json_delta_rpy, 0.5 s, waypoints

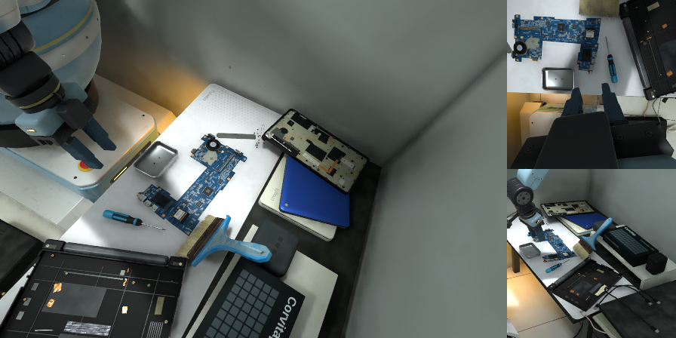R 477 -163 158, 38 9 -92, 19 -98 -1, 34. Camera 796 -333 595, -11 56 -82, 89 43 17

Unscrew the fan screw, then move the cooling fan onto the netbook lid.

{"arm": {"position": {"x": -21.8, "y": -67.3, "z": -16.9}, "rotation": {"roll": 3.3, "pitch": -18.1, "yaw": 1.6}}}
